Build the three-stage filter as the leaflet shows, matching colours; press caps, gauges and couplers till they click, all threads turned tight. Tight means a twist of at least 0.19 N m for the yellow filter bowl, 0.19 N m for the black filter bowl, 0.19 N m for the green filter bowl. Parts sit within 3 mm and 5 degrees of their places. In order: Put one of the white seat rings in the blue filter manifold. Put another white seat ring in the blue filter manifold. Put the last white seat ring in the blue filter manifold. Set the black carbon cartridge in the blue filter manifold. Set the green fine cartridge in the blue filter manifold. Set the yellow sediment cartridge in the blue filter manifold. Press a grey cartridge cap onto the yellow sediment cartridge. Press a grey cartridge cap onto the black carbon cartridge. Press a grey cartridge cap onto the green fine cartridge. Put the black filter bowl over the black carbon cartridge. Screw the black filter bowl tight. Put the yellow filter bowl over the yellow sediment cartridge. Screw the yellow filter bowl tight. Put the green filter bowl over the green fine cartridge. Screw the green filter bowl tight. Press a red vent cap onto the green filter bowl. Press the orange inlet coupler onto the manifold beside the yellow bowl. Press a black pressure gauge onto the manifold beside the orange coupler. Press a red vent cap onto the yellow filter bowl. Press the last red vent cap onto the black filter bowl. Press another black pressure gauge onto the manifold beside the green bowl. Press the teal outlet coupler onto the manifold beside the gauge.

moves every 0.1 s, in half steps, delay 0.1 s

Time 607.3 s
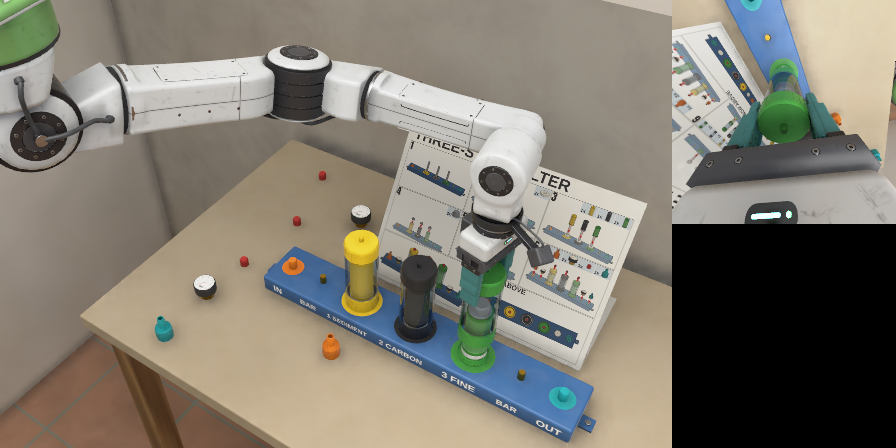C542 R553704430499600500427499432059e485639475

R500538500
R500522500
R498516501500508500500
R500508500502548499500
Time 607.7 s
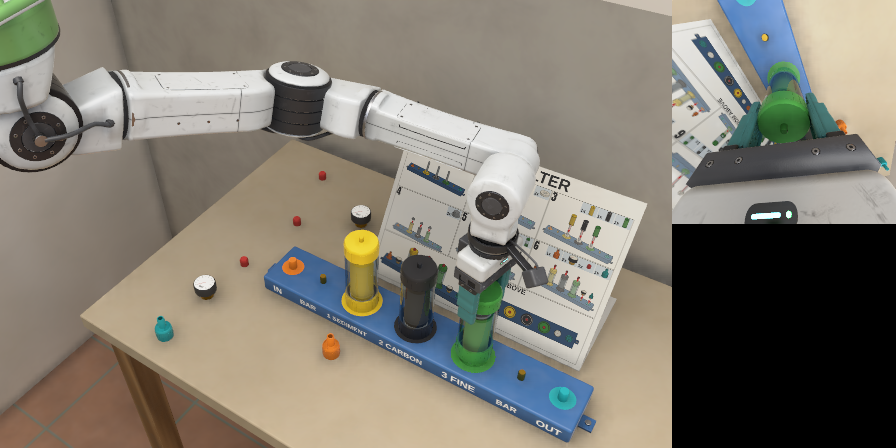C542 R553711430499600500425500434059e484642474

R500502503502592499500e501492502
R500502503500616500500
R500502503500620500500e500492503
R500502503500620500500
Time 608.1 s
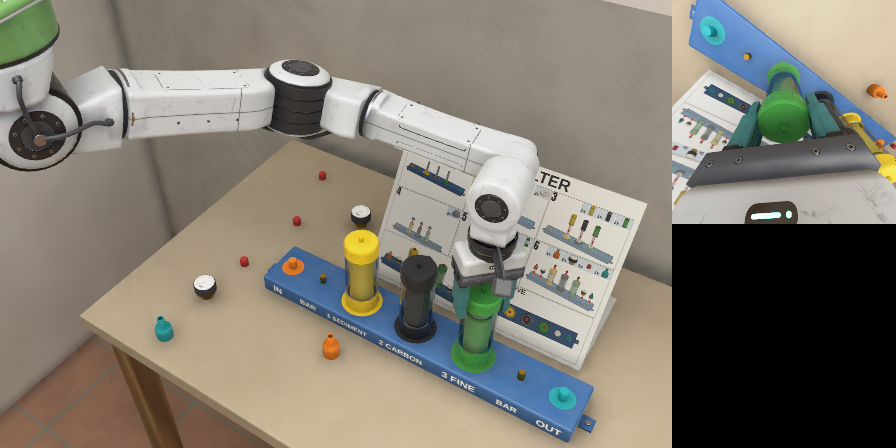C542 R553711430500600500400500503059e485641474

R500502503500620500500e500494503
R500502503500620500500
R501502502500620500500e500492503
R501502502500620500500
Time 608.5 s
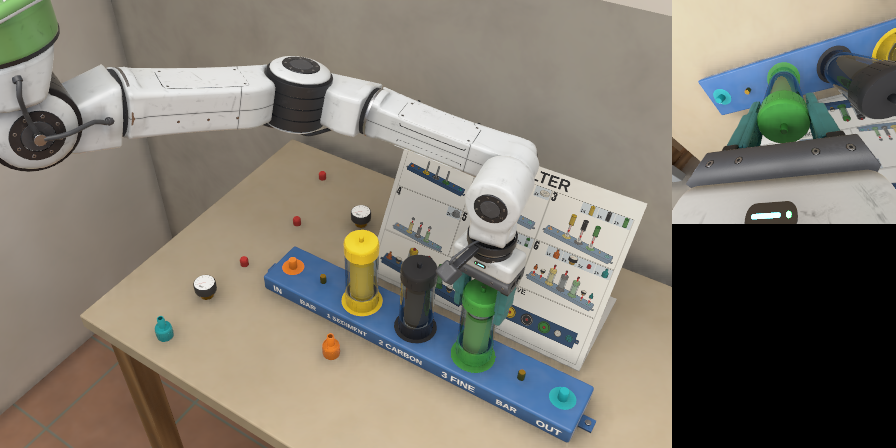C542 R553711430500600500439500579059e485639475

R501502502500620500500e500492503
R500502503500620500500
R498502501500620500500e500494503
R498502501500620500500
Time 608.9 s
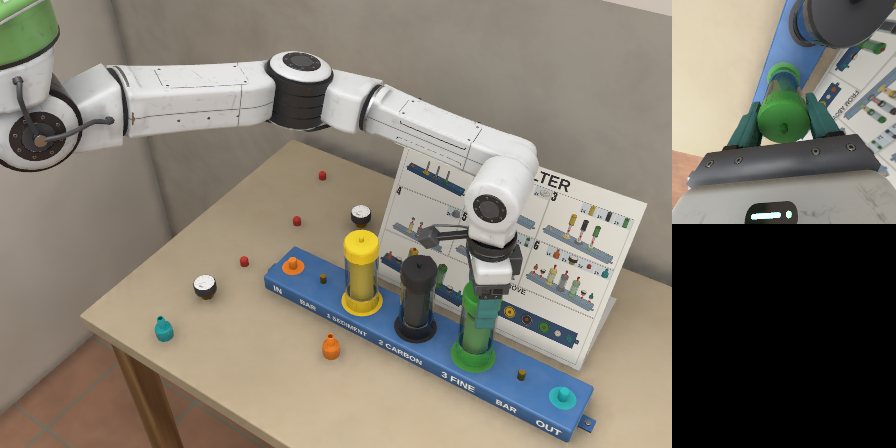C542 R553711430500600500521500598059e485638475

R500502500500620500500
R500502500500620500500e500496500
R498502501500620500500
R498502501500620500500e503494500
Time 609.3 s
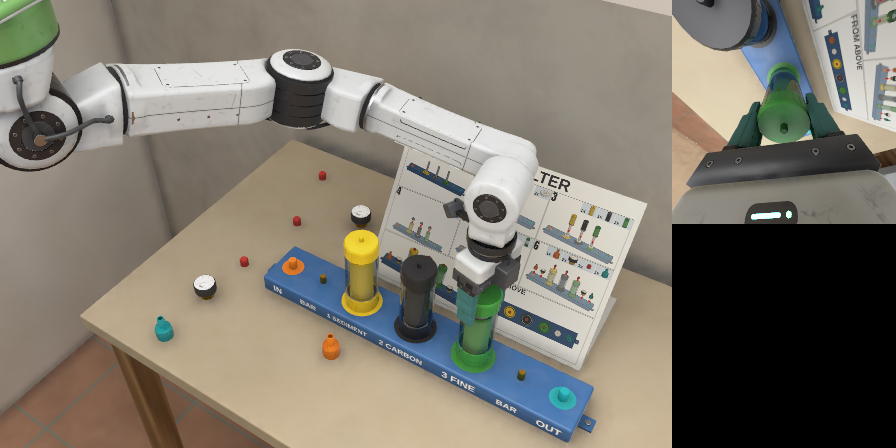C542 R553711430500600500589500546059e485637475

R498502501500620500500
R498502501500620500500
R498502501500618500500e502498499
R498502501500618500500
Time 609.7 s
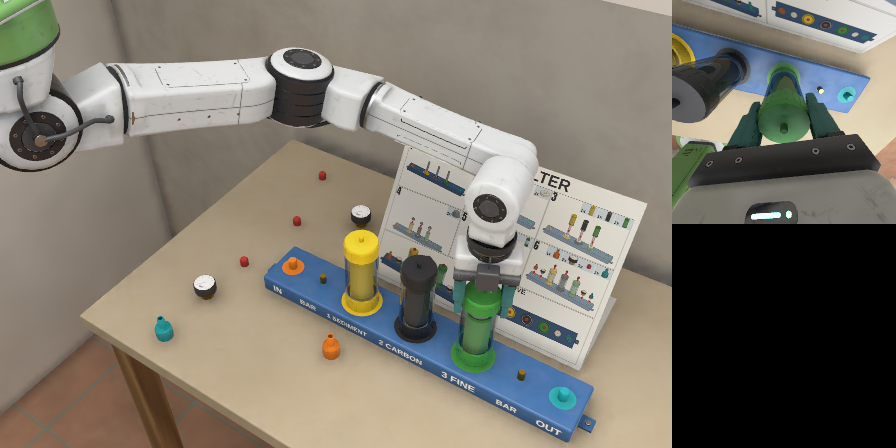C542 R553712430500600500592500461059e485637475

R498502501500620500500e503492500
R498502501500620500500
R498502501500620500500
R498502501500620500500e502498499
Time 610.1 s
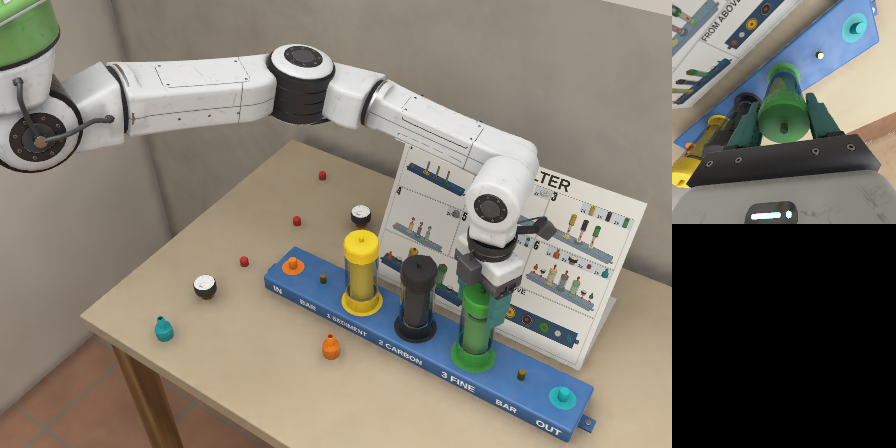C542 R553712430500600500529500404059e486636475

R498502501500612500500
R498502501500572500500
hold
hold
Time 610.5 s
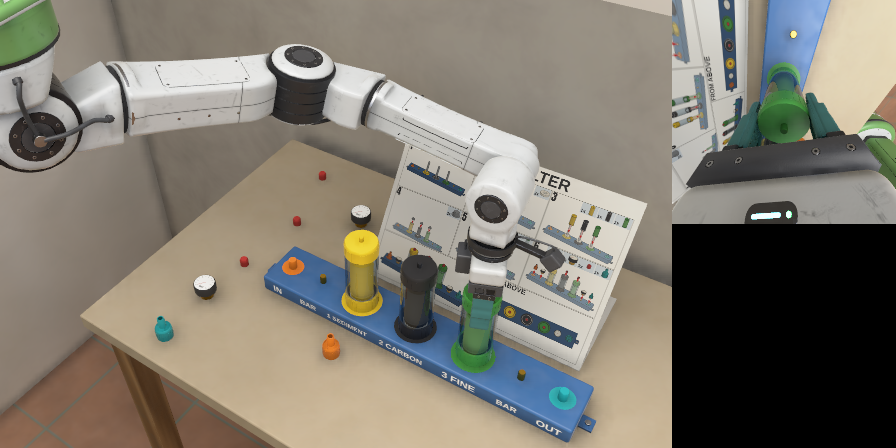C542 R553712430500600500476500403059e486636475

hold
R498502501500500500510
R498502501500500500509
hold
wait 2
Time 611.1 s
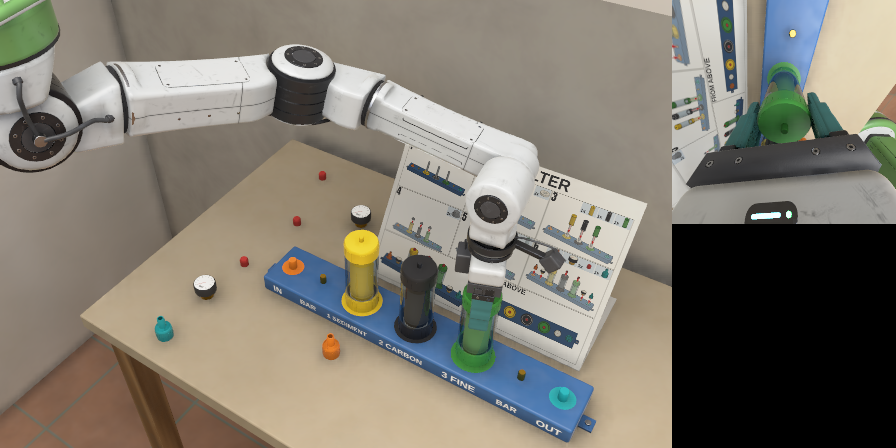C542 R553712431499600500476500403068e486636475

hold
R500498500500474500500
R500498500500432500500e500498500
R500500500500400500500
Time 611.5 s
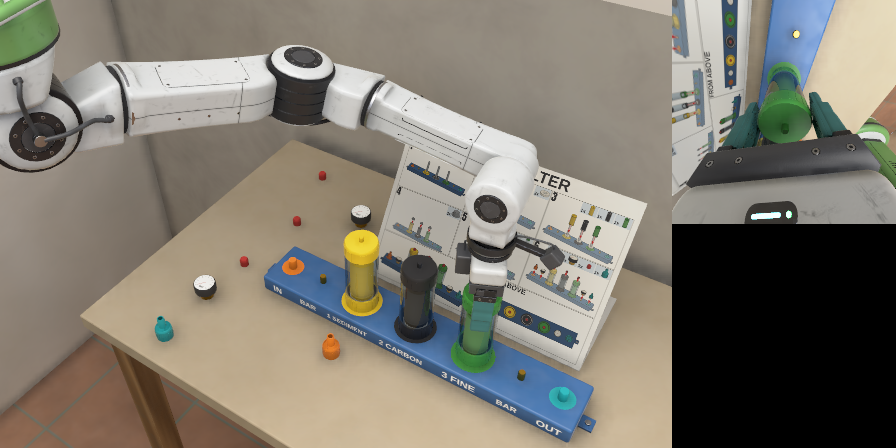C542 R553712431500600500498500400068e486636475

R500500500500388500500e500500500
R500500500500386500500
R500498500500388500500
R499498498500388500500e500502500
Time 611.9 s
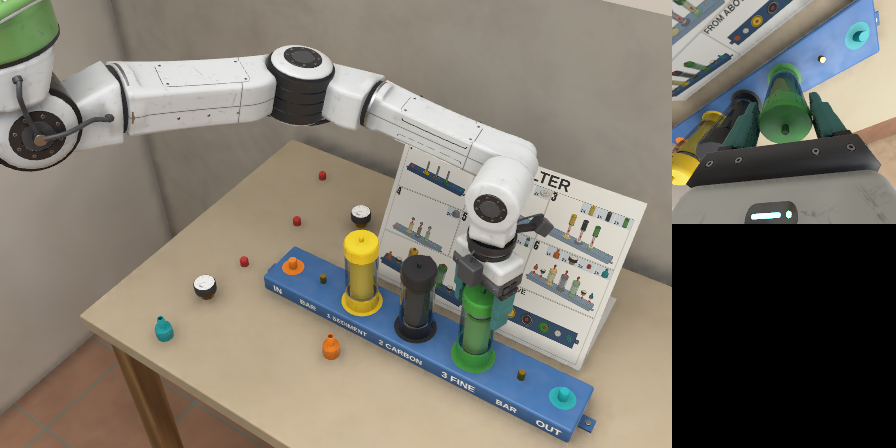C542 R553712431500600499572500431068e485637475

R499498498500388500500
R500498500500388500500e503496500
R500500500501386502500
R500498500501386502500
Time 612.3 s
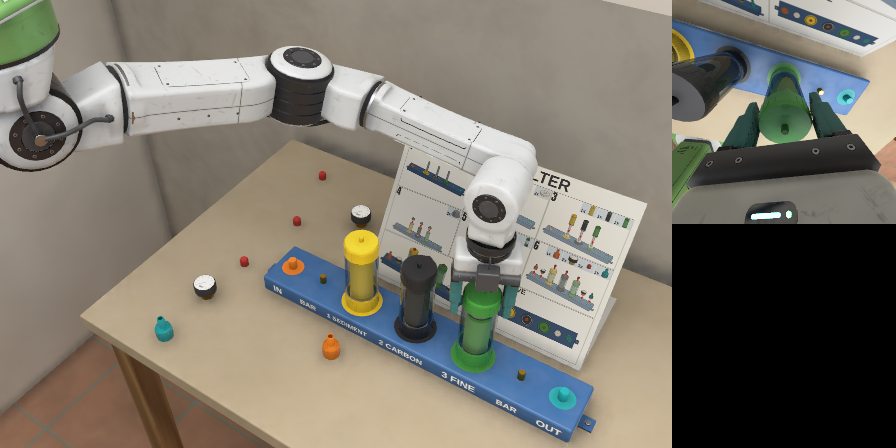C542 R553712431500600500600500506068e485637475

R500498500500388500500
R500500500500388500500e500500500
R500500500500388500500
R500498500500388500500
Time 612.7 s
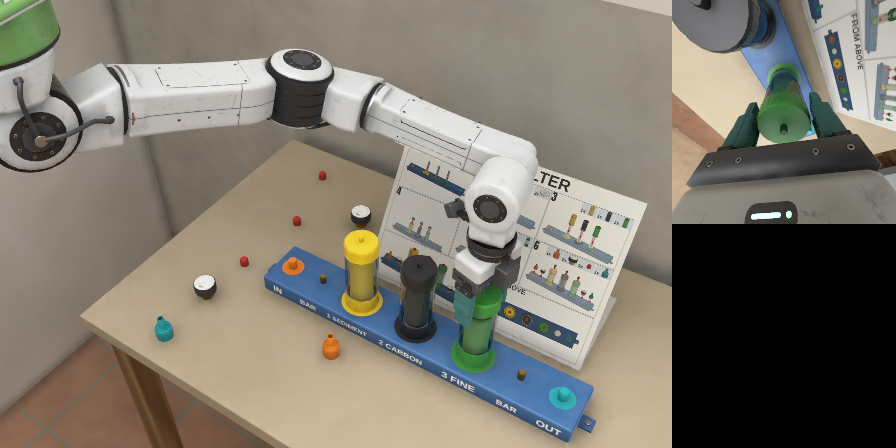C542 R553712430500600500563500577068e485637475

R500500500500386500500e497508500
R500500500500386500500
R500500500500388500500e500500500
R500500500500388500500
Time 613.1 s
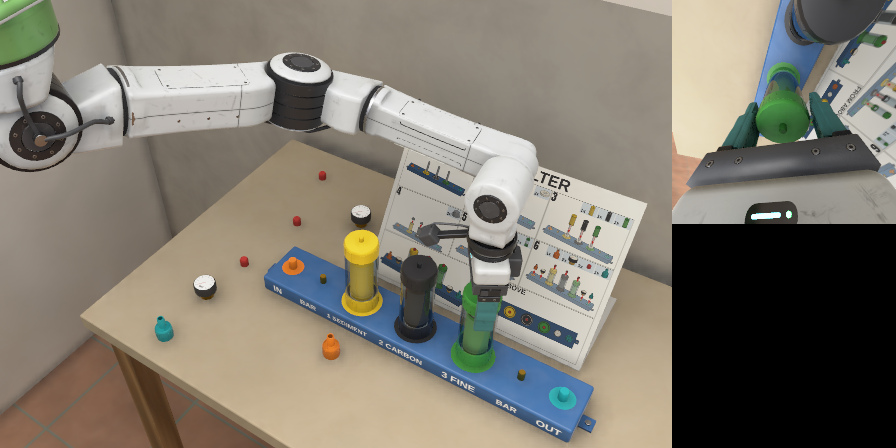C542 R553712431500600500486500599068e485639475

R500498500500388500500
R499500498500388500500e497506500
R499500498500388500500
R500498500500386500500e500502500
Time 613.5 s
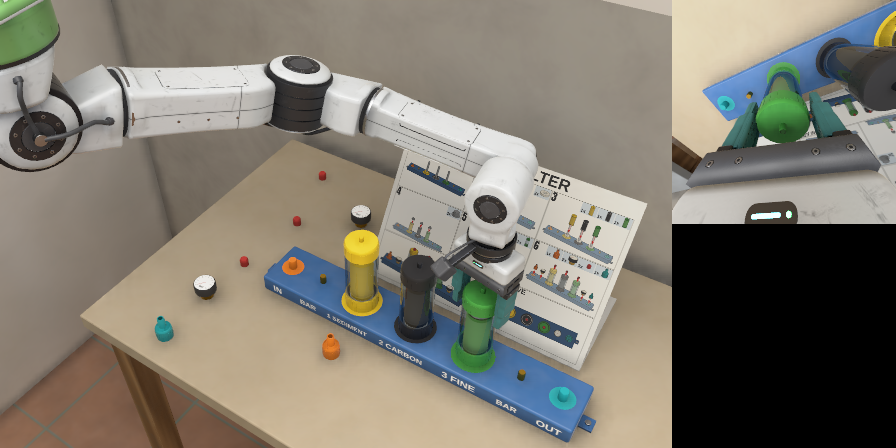C542 R553712430500600500418500557068e485640475

R500500500500386500500
R500498500500388500500
R499500498500388500500e497504500
R500500500500388500500
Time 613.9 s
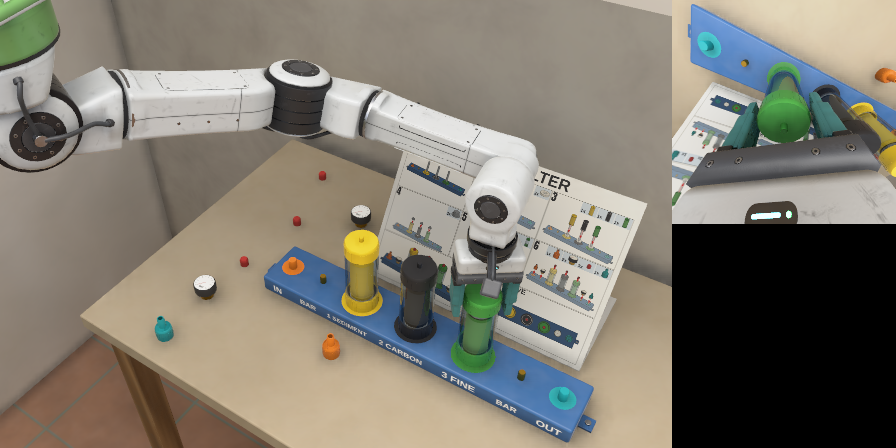C542 R553712430500600500403500478068e484641475

R500500500500388500500
R500500500500412500487e498504501
R500498500500456500500
R500498500500488500500
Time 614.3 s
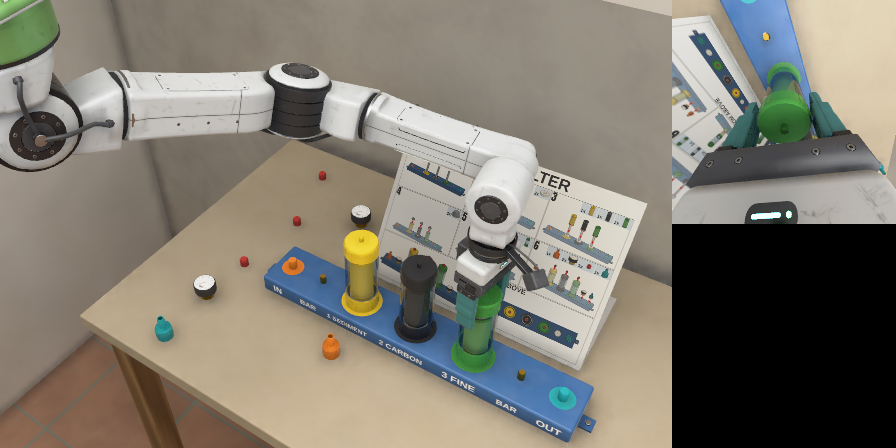C542 R553712431500600500433500426068e484642474

hold
hold
hold
R500500500502524499500
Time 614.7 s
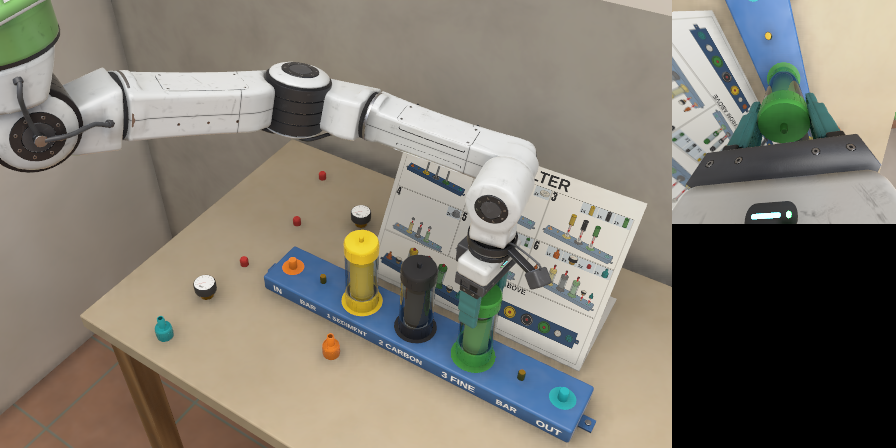C542 R553712430500600500433500426059e484642474

R500500500502568499500
R500500500500602500500
R500500500500612500500e501490502
R500500500500612500500
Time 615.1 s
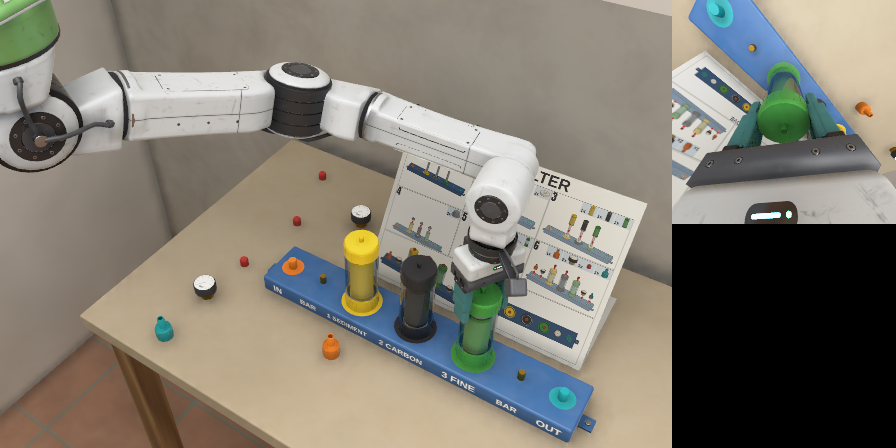C542 R553712430500600500402500480059e485641474

R500500500500612500500
R500500500500614500500e500490503
R498500501500614500500
R498500501500614500500
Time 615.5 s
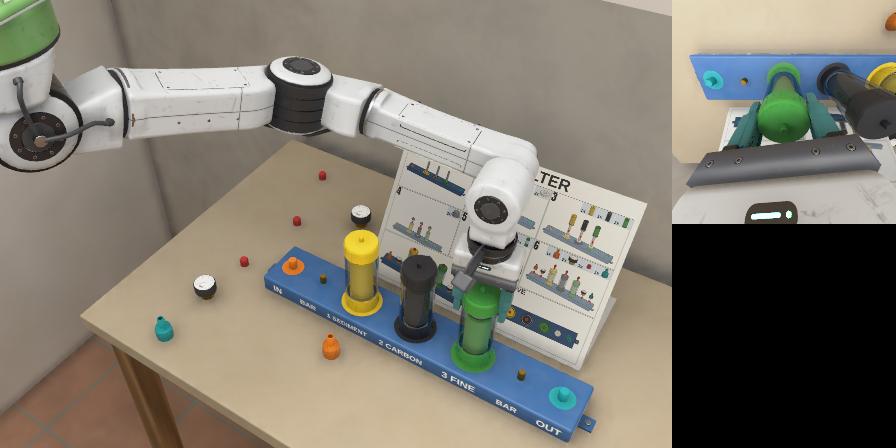C542 R553712430500600500419500559059e485640475

R498500501500612500500e500494503
R500500500500612500500
R500500500500614500500
R498500501500614500500e500494503
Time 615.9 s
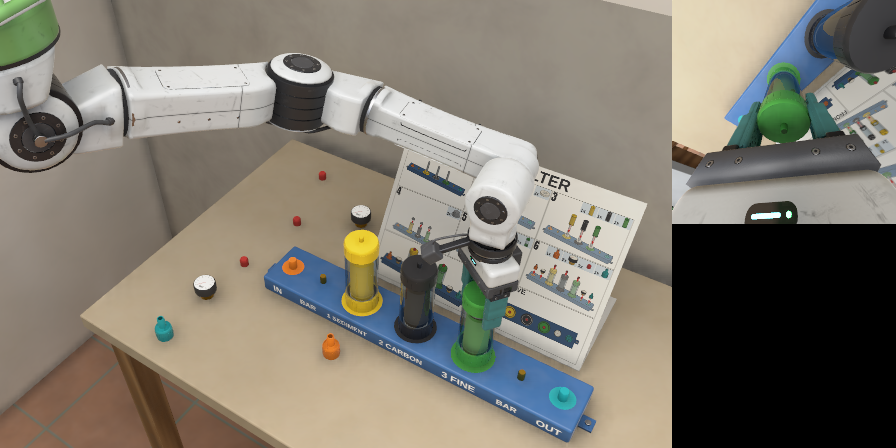C542 R553712430500600500489500599059e485639475

R498500501500612500500
R498500501500612500500
R498500501500614500500e501492502
R498500501500614500500
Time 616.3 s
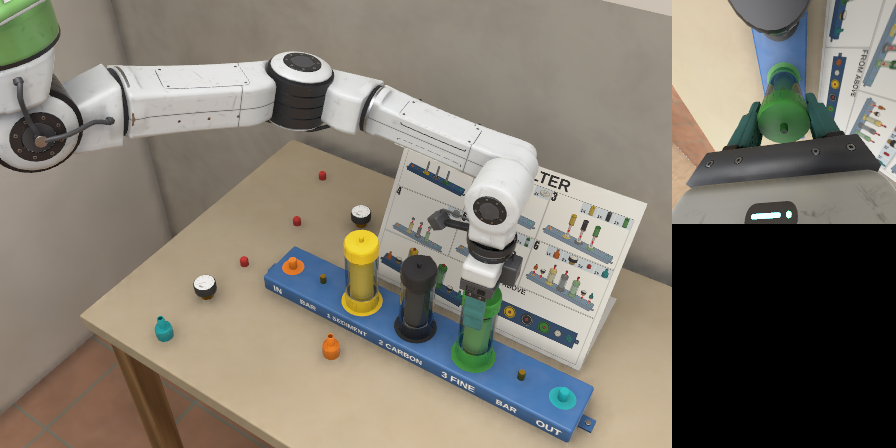C542 R553712430500600500566500576059e485638475

R498500501500612500500
R498500501500612500500e501494502
R498500501500612500500
R498500501500614500500
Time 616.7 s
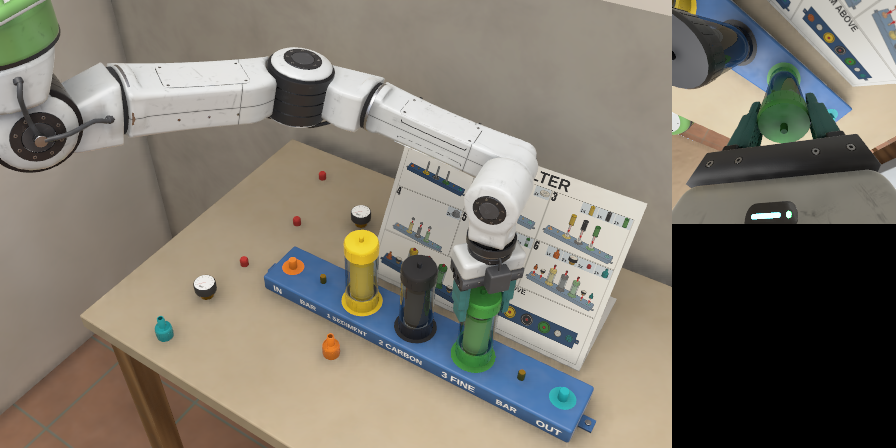C542 R553712430500600500600500503059e486637475

R498500501500614500500
R500500503500612500500e502496499
R500500503500612500500
R500500503500614500500e503490500
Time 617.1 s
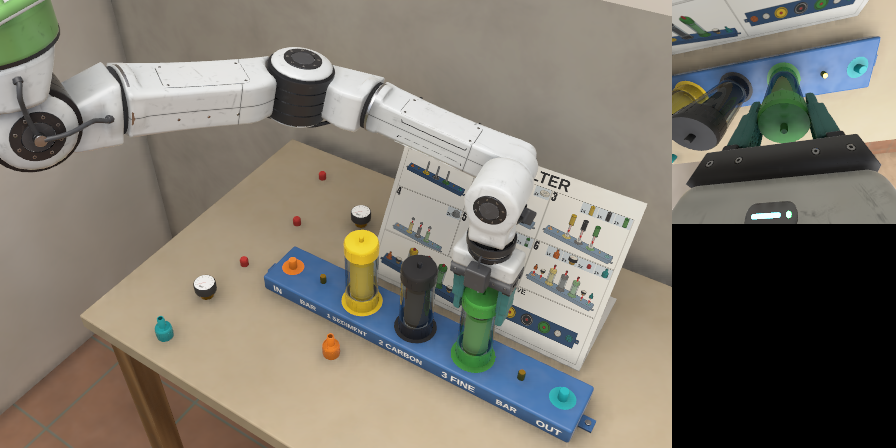C542 R553712430500600500570500428059e486637475

R500500503500614500500
R500500503500612500500
R500500503500612500500
R498500501500588500500e502496499
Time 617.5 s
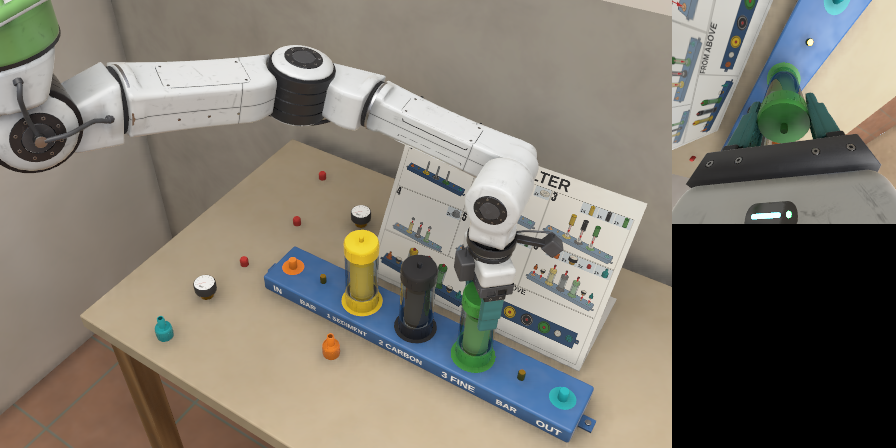C542 R553712430500600500495500400059e486636475

R498500501500544500500
hold
R501500502500502500500
hold
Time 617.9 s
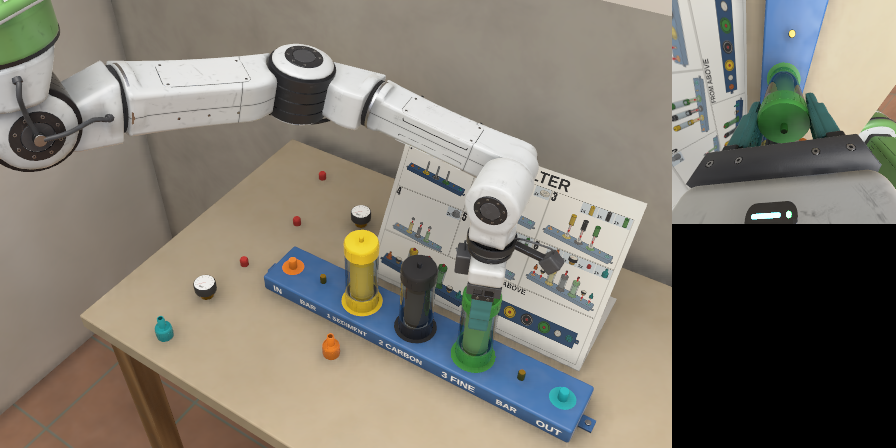C542 R553712430500600500475500403059e486636474

hold
R498500501500498500510
R498500501500498500509
hold
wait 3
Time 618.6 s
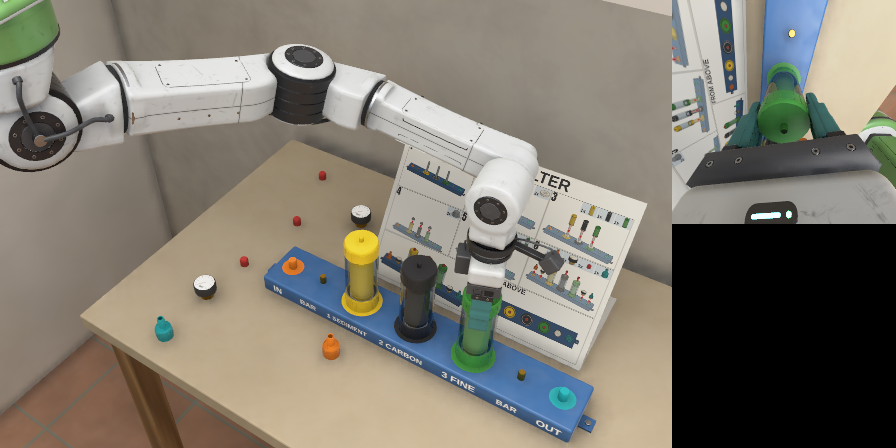C542 R553713431500600500475500403068e486636475

R502498499500474500500
R502498499500430500500
R500500500500400500500e500500500
R498500501500390500500
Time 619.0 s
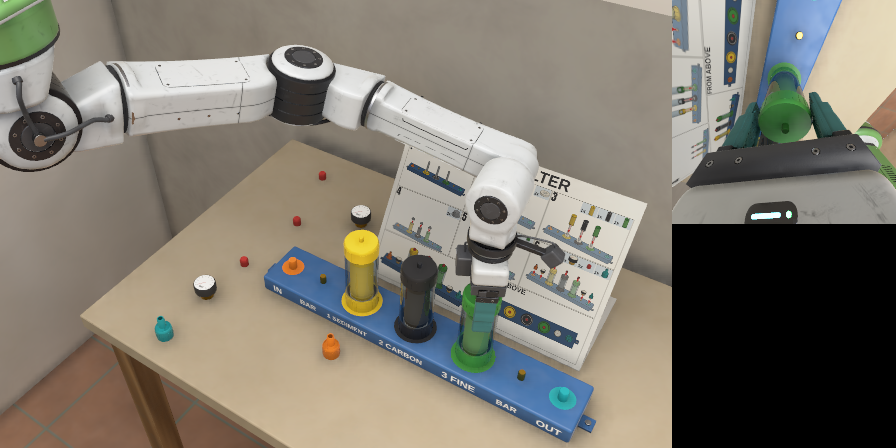C542 R553712430500600500508500400068e486636475

R500498500500388500500
R499500498500386500500e500504500
R499500498500386500500
R500498500500388500500e502502499
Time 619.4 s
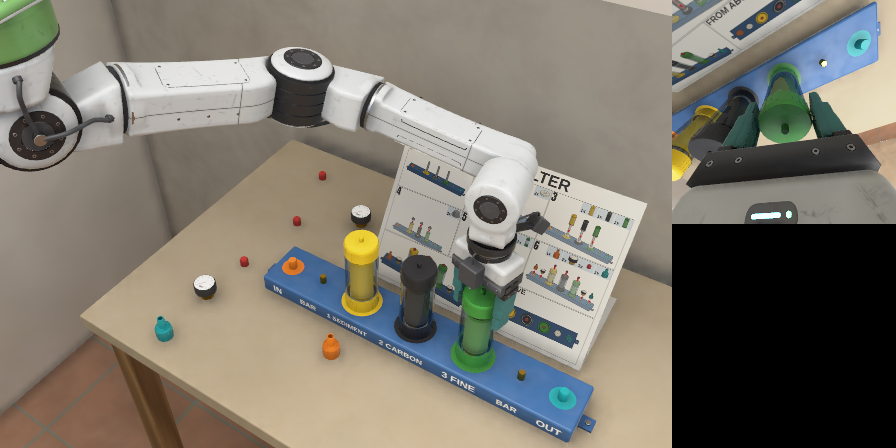C542 R553713430500600499578500438068e485637475

R500500500501388502500
R500500500501386502500e503498497
R500500500500386500500
R500498500500388500500
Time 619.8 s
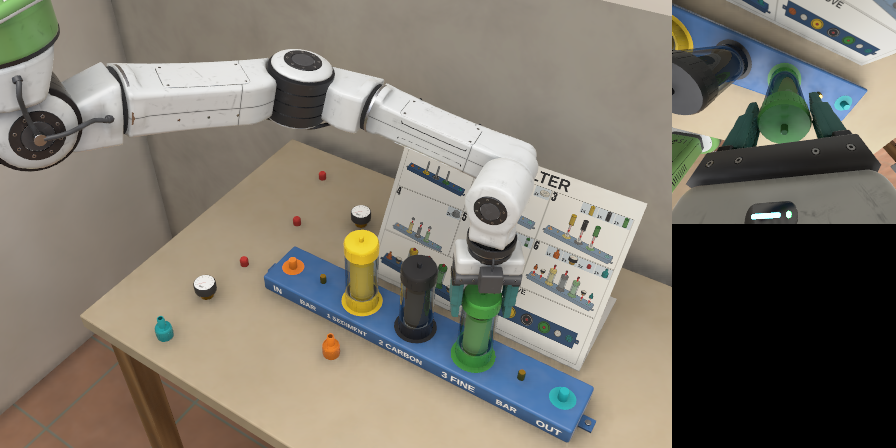C542 R553713431500600500599500516068e485637475

R499498498500388500500e497506500
R500500500500386500500
R500498500500386500500e500500500
R500502500500388500500
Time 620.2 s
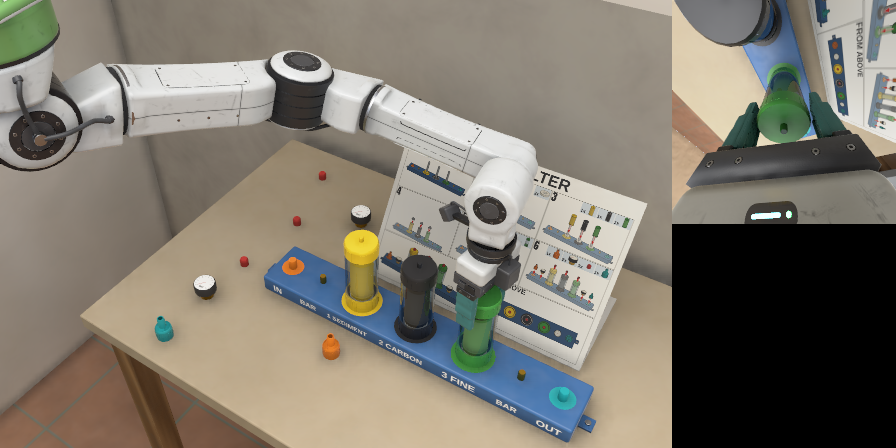C542 R553712430500600500555500584068e485638475

R500498500500388500500
R500500500500386500500e500502500
R500500500500386500500
R500498500500388500500
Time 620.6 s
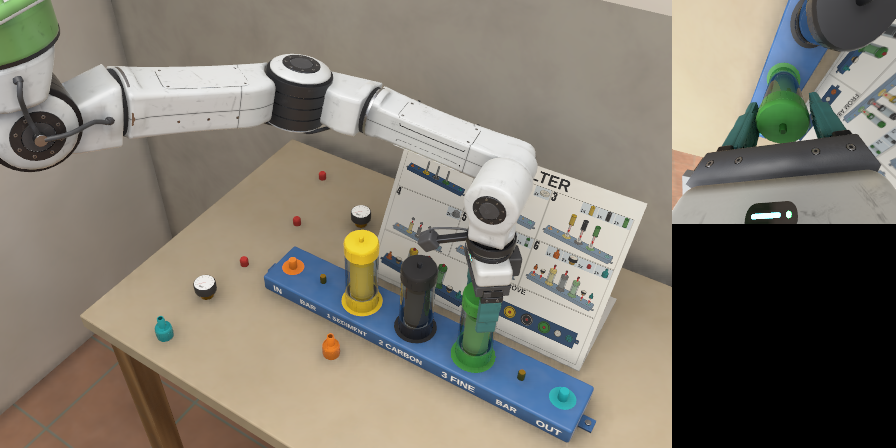C542 R553713430500600500475500597068e485639475

R498498501500388500500e500502500
R500500500500386500500
R500500500500386500500
R499500498500388500500e499506498
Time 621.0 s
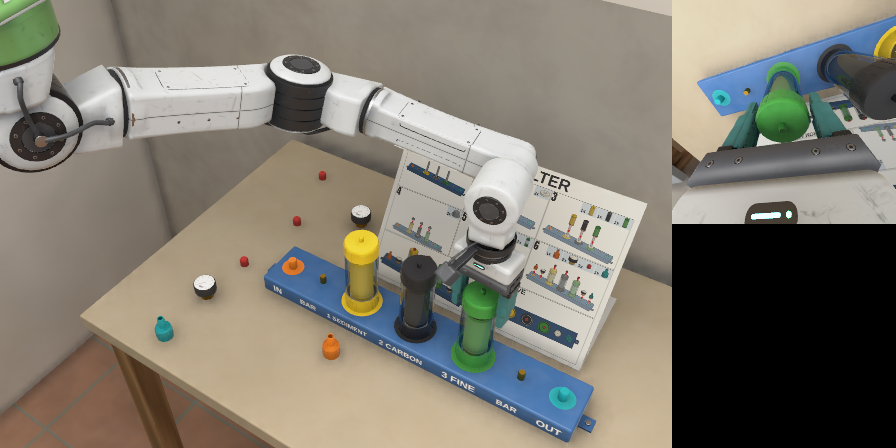C542 R553713430500600500412500547068e485641475

R500498500500388500500
R500500500500388500500e499504498
R500500500500386500500
R499498498500386500500
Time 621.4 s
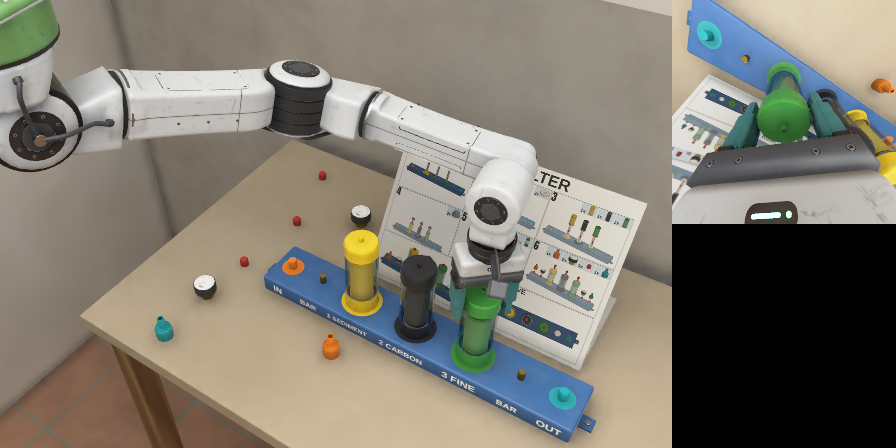C542 R553713431500600500405500468068e484642474

R499500498500412500487e498504501
R500500500500456500500
hold
hold
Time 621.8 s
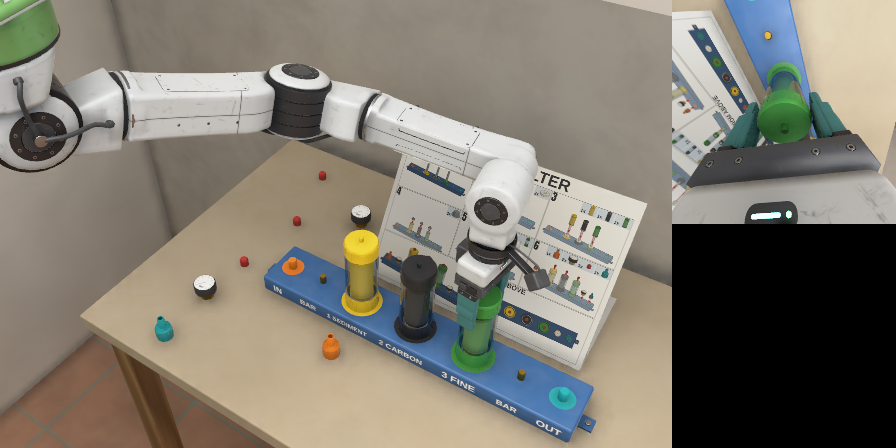C542 R553713430500600500434500425061e484642474

hold
hold
R500500500500526500500
R500500500500568500500
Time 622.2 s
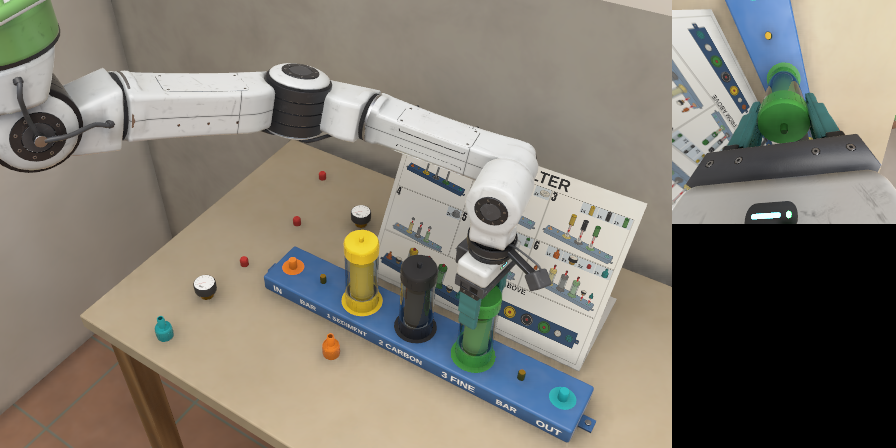C542 R553713430499600500428500430058e484642474

R500500500500600500500e501490502
R500500500500612500500
R500500500500614500500
R500500500500614500500e498496501
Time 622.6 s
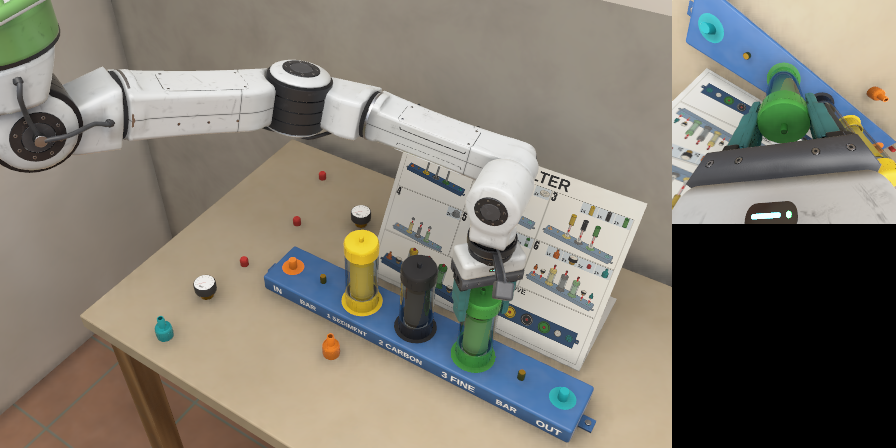C542 R553713430500600500400500500058e485641474

R500500500500612500500
R500500500500612500500e500490503
R500500500499614498500
R498500501500614500500
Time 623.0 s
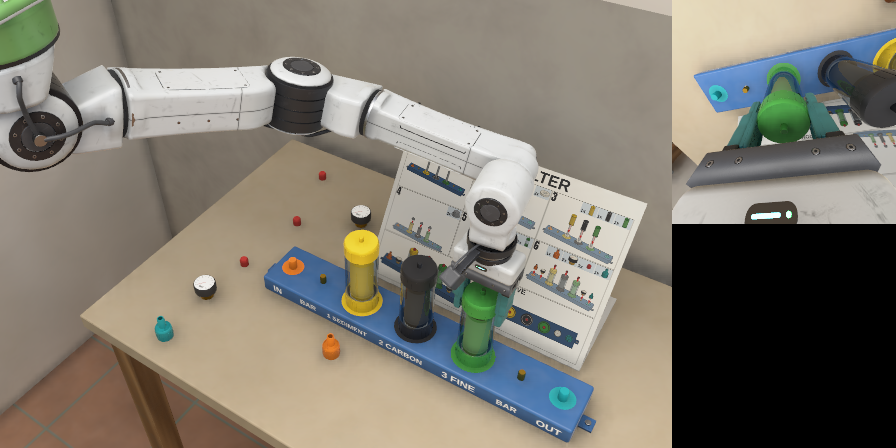C542 R553713430500600500433500574058e485640474

R498500501500612500500e500492503
R500500500500612500500
R500500500500614500500
R498500501500614500500e500494503
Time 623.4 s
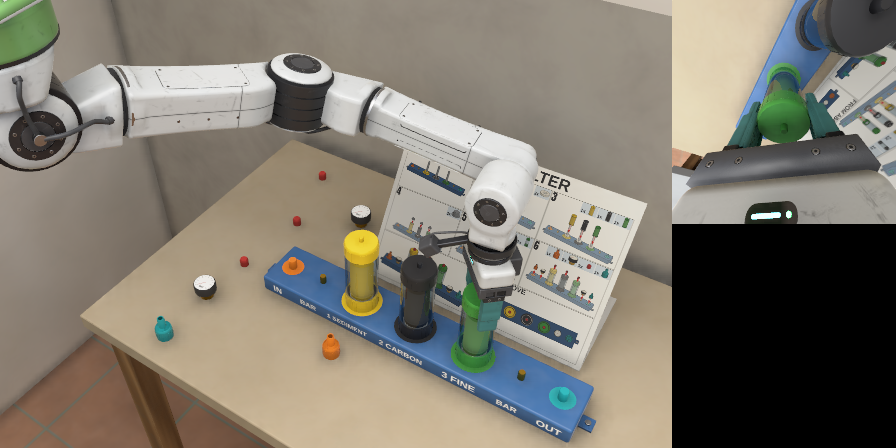C542 R553713430500600500509500600058e485639474

R498500501500612500500
R498500501500612500500
R498500501500614500500e501494502
R498500501500614500500
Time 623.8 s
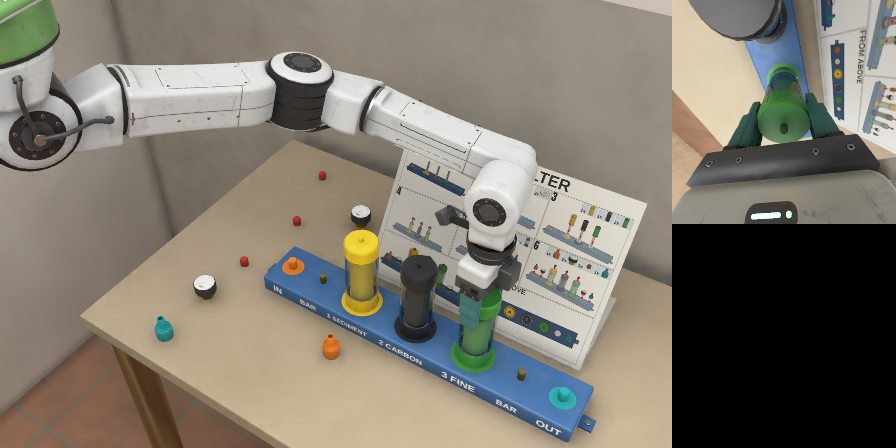C542 R553713430500600500579500561058e485638475

R498500501500612500500
R498500501500612500500e501496502
R498500501500612500500
R498500501500614500500
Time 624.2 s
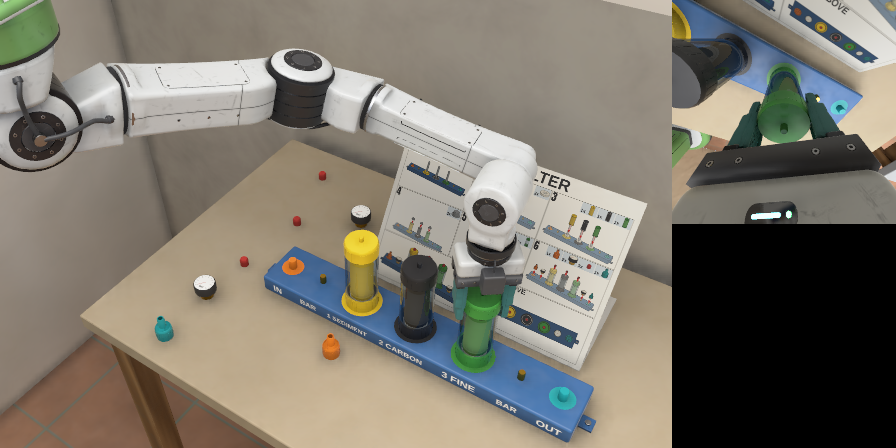C542 R553713430500600500599500483058e485637475

R500500503500614500500e502496499
R500500503500612500500
R500500503500612500500
R500500503500614500500e503492500
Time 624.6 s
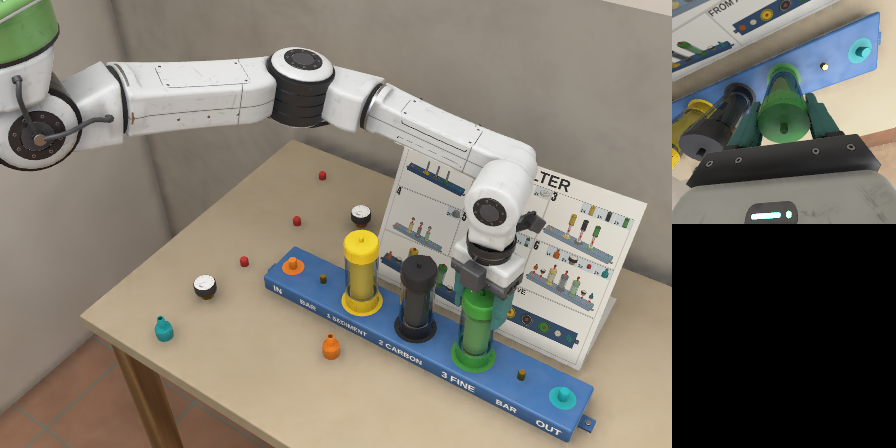C542 R553713430500600500554500416058e485637475

R500500503500614500500
R500500503500612500500
R500500503500588500500
R500500503500544500500
